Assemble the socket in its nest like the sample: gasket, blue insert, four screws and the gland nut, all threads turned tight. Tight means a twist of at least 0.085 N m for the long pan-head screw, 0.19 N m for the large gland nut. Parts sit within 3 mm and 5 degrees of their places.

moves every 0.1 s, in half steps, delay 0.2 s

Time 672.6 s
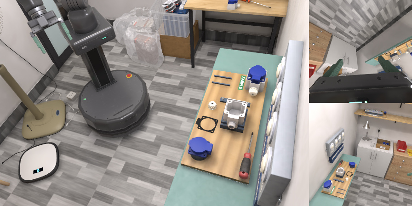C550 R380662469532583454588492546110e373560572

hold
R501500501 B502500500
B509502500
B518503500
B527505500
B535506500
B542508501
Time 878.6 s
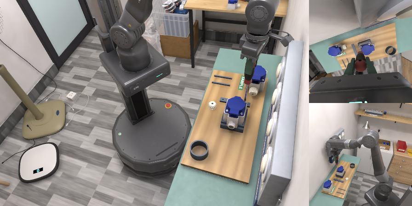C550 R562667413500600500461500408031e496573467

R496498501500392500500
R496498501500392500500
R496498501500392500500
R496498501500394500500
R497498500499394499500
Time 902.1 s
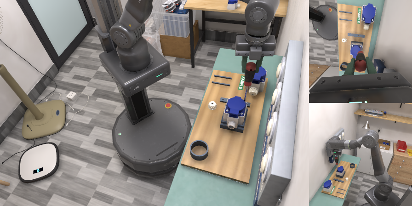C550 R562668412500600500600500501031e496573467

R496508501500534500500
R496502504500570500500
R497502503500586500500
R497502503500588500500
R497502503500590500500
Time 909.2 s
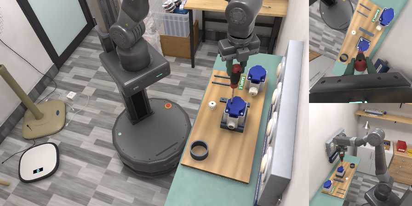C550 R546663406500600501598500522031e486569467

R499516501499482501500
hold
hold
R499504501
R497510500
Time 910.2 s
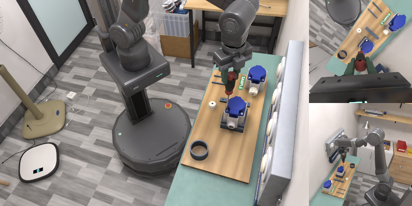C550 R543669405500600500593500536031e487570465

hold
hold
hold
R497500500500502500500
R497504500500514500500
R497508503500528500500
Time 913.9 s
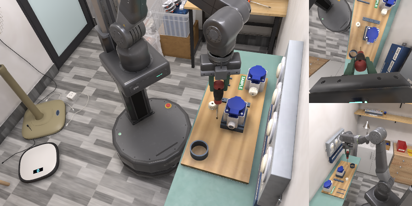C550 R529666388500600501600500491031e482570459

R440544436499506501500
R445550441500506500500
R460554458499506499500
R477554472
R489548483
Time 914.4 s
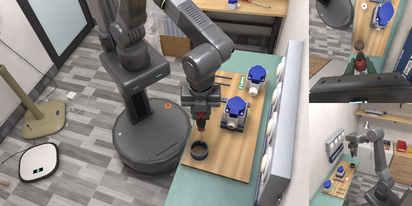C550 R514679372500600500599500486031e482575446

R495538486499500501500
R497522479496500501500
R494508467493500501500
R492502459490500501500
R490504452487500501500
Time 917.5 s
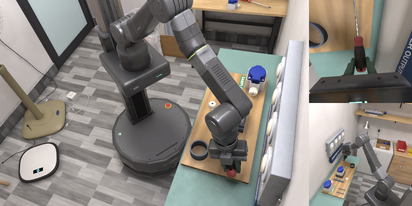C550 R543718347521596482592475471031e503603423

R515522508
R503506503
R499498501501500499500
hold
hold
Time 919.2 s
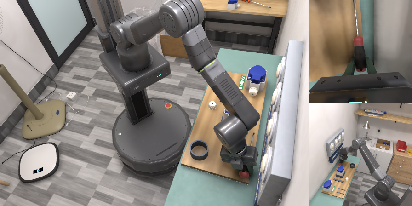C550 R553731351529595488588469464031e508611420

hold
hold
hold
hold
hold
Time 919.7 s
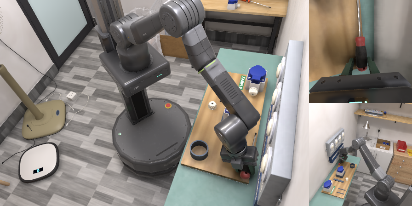C550 R553731351528595487588469464041e508611420

R496470504
R491442508501502499500
R486420524503506497500
R483416540506510497503
R482426555510518493500
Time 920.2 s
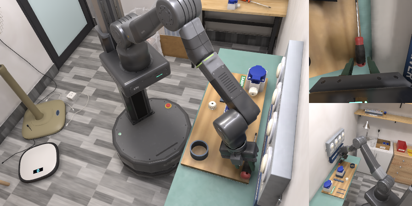C550 R551721353529595488587469462041e504603424

R481446564516524491504
R478460570519528491500
R478468573520530489504
R477476576520530489500
R477482576519530491500
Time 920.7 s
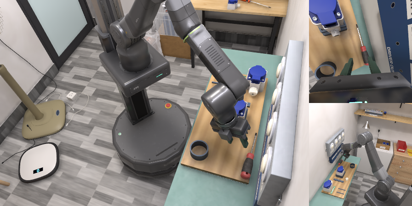C550 R546707370534594493574469440048e496588435

R477488576519528491500
R477492578519528491504
R477496578520530489500
R477498578519530488500
R479502577517528489500
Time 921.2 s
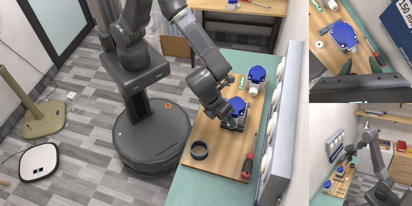C550 R540704391542591499551476417052e489578445

R480508579519528491500
R482514577520528489500
R482518574520530489503
R482524572519530491500
R485532572517528489500
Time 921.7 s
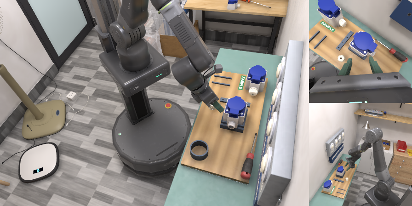C550 R535707411551586501523488404052e485574451

R489548568516524491500
R494562558514520492500
R500562541510512496500
R502550523
R503528509
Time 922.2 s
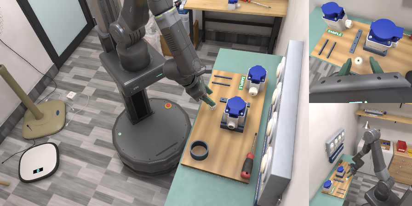C550 R533721427557582501502500400055e490580443

hold
hold
hold
hold
hold
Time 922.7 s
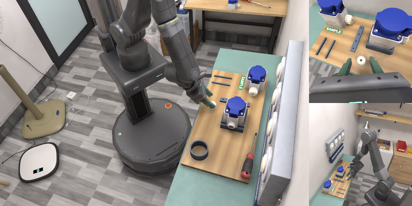C550 R534724428557582502503500400055e492583440

hold
hold
hold
R500500503
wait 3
R501512501499502499497
R506526500499502499495
R507530499
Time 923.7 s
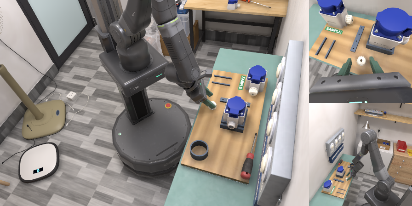C550 R534725429557582501502500400055e493584439

R506526500
R501518501
R501510501
hold
hold
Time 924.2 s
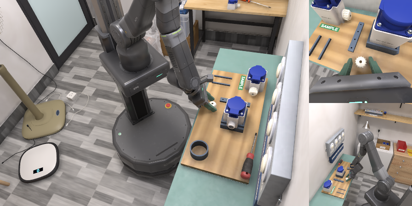C550 R535732428557582501502499400050e497589433

R499498501500500500475
hold
hold
hold
hold
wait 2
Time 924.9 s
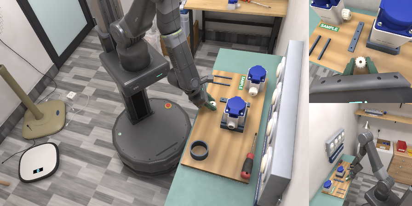C550 R536732428557582501502500400034e497589433

hold
R497470500
R497444497503502500500
R497442494508506503500
R499454487513512505500
R499462482515516508500
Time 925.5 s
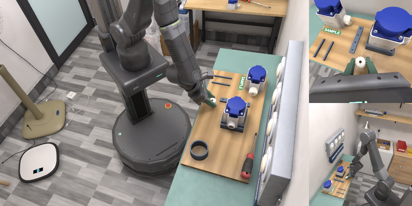C550 R535723427557582502500503400034e493582441

R499468482519520509500
R499472482522522509500
R498476480524524511500
R498478477524526511500
R498478474525526509500
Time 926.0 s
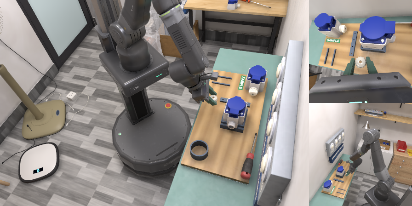C550 R535715422551586508481520404034e489577448

R498480472526526511500
R500484470526526511500
R500486470526526511500
R500488470526526511500
R501490469525526509500
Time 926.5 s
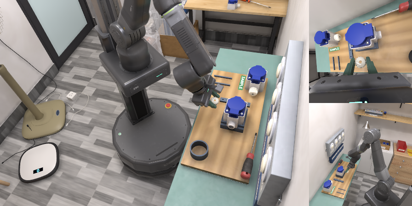C550 R535710414545588518456539419034e488577446

R501490469525526509500
R500492467526526511500
R501494469526526511500
R501496469526526511500
R501496469525524509500
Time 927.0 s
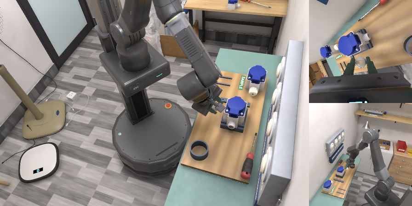C550 R536708405542586529435550443034e489582439

R503498468525524509500
R504500469525526509500
R504502469526526511500
R504502469526526511500
R505504468525526509500
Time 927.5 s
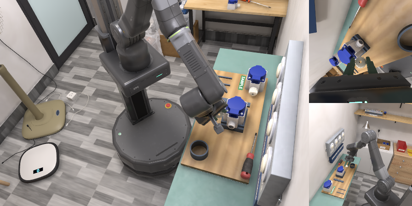C550 R537708396541582540420553474034e490588430

R507508469525526509500
R507510472526524511500
R508512473526524511500
R511516476525526509500
R512522481525526509500
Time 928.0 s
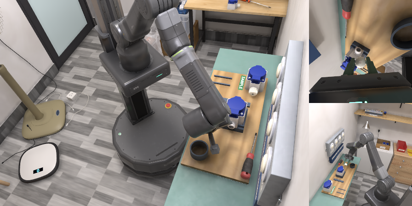C550 R539711388544575549412547507034e492598420

R515528489524524511500
R518536499522522509500
R521540513517516506500
R519538523508510503500
R512522519
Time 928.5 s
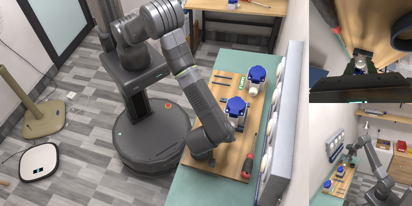C550 R543719386548568555413535534034e495608413

R503506509
hold
hold
hold
hold
hold
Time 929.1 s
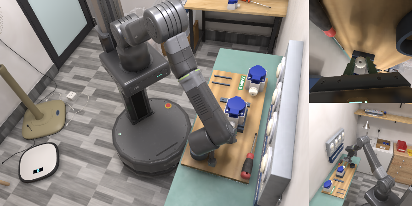C550 R545722388549568554413534536034e496609413

R500498503
R503500509501500499500
R504500513
R505500512504498499500
R504500507509496497500
R503504506514494495500
R504504507522492491500
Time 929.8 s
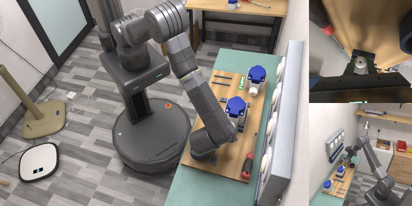C550 R546723390549565558413534536034e497611412

R504502507524490488500
R503500509519494491500
R501498510510498499500
R500496508508500512500
R500498506509498524500
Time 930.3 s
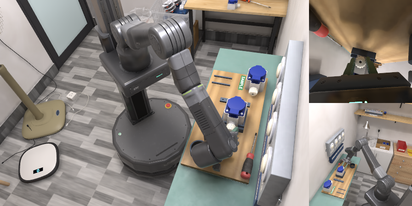C550 R547723392549552570413533536033e498620407

R497500503513498532500
R497500503516500535500
R497498503513500534500
R497498503510500529490
R497498503507500516500
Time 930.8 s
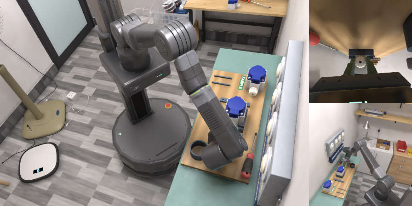C550 R547723392534555577407504538033e503623408

hold
hold
hold
hold
R499498501500500500514
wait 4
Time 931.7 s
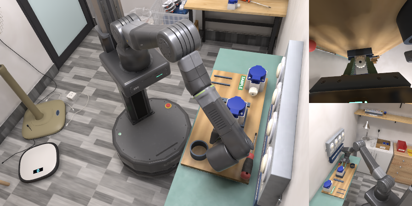C550 R546723392530555578408496538033e504624408

hold
hold
R500500503
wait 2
R499498501486500505500
R499496501471500510500
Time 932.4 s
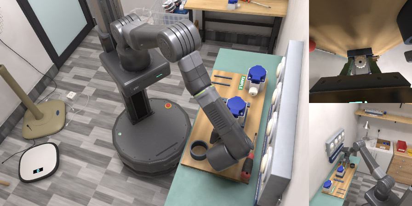C550 R546723392530555578408496538047e504624408

R498492504464500511500
R497496503464498511500
R499496501464498514500
R499496501464500514500
R497496503466500513500
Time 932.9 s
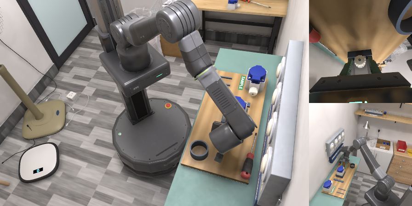C550 R546723393522578558408498538047e505610418

R497496503466500513500
R499496501464500514500
R498496504464498514500
R497496503467498512500
R499496501470500509500
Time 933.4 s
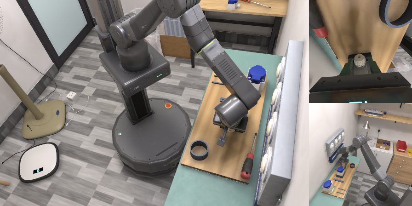C550 R546722393511595530408498539047e508599431

R499498501481500506500
R499498501
hold
hold
hold
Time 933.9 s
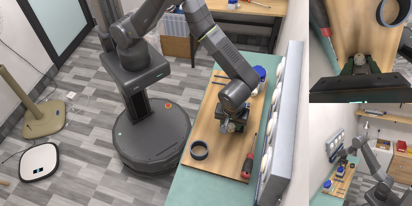C550 R546722393506598516408499538047e509595437

R491498503
R487502504
R490520504
R493540504
R494552503500500500500
R494550503
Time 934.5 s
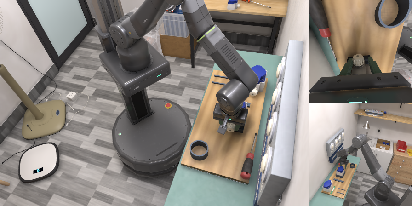C550 R545724393507598516408500538048e510597436

R499532501
R504504499
R503460497
R500426500
R493440504
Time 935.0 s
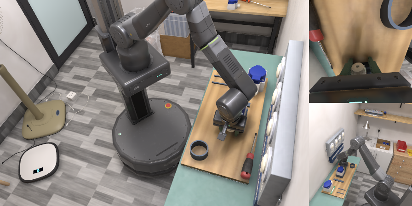C550 R546731393507598516408500538047e511599434

R488482505
R491520503
R491542503
R491552503
R494550503
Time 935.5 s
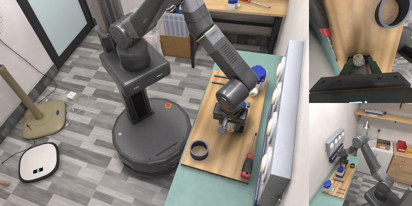C550 R545724393507599516408501538048e509597436

R499534501
R503506500
R503460500
R500426500
R494442503
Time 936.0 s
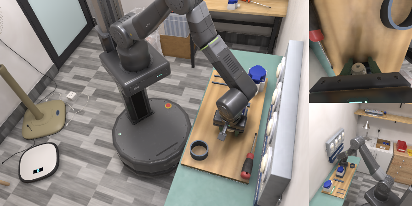C550 R545731393507598516408500538047e511599434

R488482505
R491520503
R491542503
R494552503
R493552504
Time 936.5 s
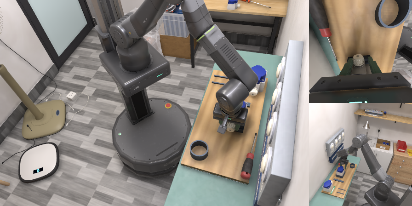C550 R545724393507599516408501538048e509596436

R499532501
R503508500
R504462499
R501428499
R493440504
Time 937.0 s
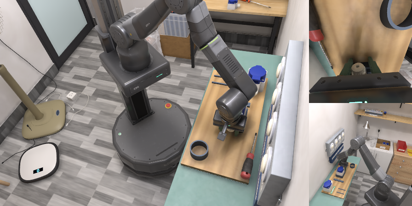C550 R545731393507598516408500538047e511599434

R487482507
R491520503
R493542501
R493554504
R494550503
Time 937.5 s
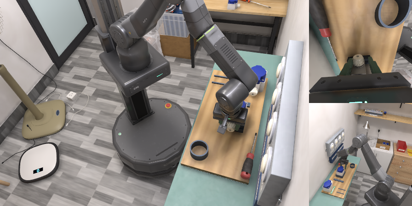C550 R545724393507599516408501538048e509597436

R499532501
R504506499
R503462500
R500428500
R493442504
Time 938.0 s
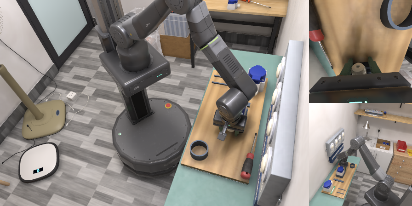C550 R546731393507598516408500538047e511599434

R488482505
R491520503
R491542503
R491554503
R494550503
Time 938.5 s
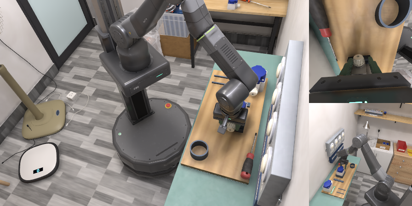C550 R545724393507598516408501538048e509597436

R499532501
R503508500
R503462500
R500428500
R493442504
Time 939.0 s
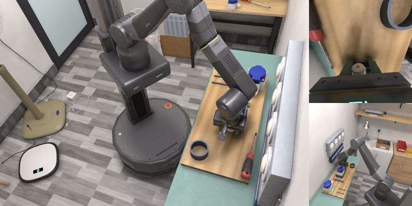C550 R545731393507598516408500538047e511599434

R488482505
R491520503
R493542501
R494552503
R493550504
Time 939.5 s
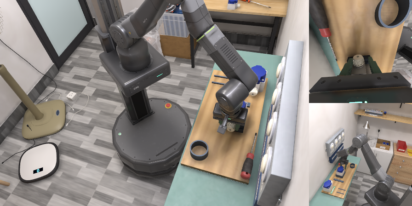C550 R545724393507599516408501538048e509597436

R499532501
R504508499
R504462499
R500428500
R499442501
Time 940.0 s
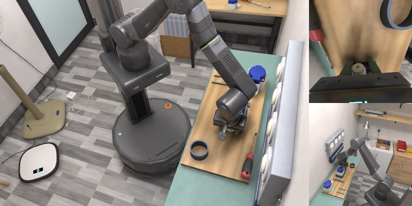C550 R546731393507598516408500538047e511599434

R499478501
hold
hold
R491500503
R487502507
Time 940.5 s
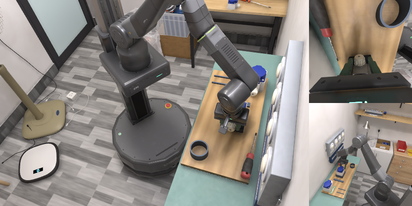C550 R546722393507598516408500538047e509595437

R490520504
R493540504
R493552504
R494548503
R497532503
